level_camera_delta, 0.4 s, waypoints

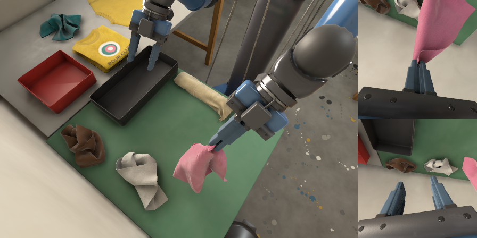R -102 439 419, -34 82 -46, 92 19 -34, 50. L 81 380 151, -60 72 -35, 73 31 -61, 3. Base. Camera 1503, 1 88 47, 100 -1 0

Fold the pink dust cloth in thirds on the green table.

R500500500 L497468562503497518501 B500500500
